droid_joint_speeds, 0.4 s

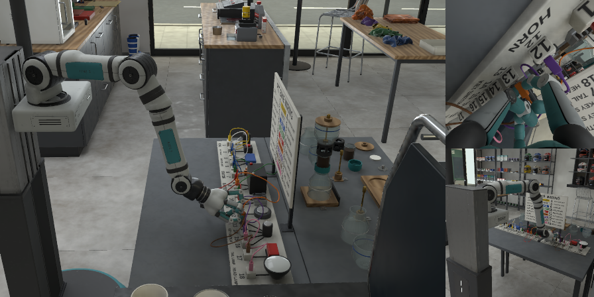R joints 21 78 87 -21 -44 12, 734 -197 51, 84 -6 -53, 52 -13 84, 39, tips 0 28 99, 13 1 142, 16 21 108, -16 21 108, -11 2 140. Torso joints 861. Base. Camera 561 -1636 1022, 6 90 -44, 100 -6 2

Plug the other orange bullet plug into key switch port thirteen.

[0.03, 0.03, -0.04, -0.14, -0.01, 0.05, 0.76, 0.000, 0.000, 0.000, 0.000, 0.000, 0.000, 0.000, 0.000, 0.000, 0.000, 0.000, 0.000, 0.000, 0.000, 0.000, 0.000, 0.000, 0.000, 0.000]
